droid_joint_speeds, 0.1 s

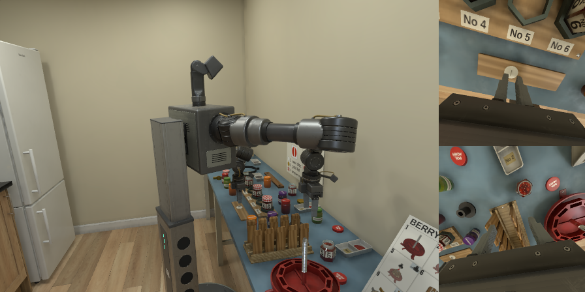R joints 105 75 -121 137 -76 -9 -4, 314 -427 194, 0 1 -100, -43 -90 -1, 68. L joints 77 -2 -122 120 -68 -26 13, 286 55 56, 0 0 -100, -31 -95 0, 16. Torso joints 819. Base. Camera -448 -1095 692, 46 86 -22, 87 -49 -5

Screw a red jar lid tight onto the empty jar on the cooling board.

[0.11, 0.81, 0.18, -0.55, -0.31, 0.16, -1.26, 0.38, -0.03, -0.01, -0.02, -0.05, 0.01, -0.01, -0.03, 0.85, 0.000, 0.000, 0.000, 0.00]
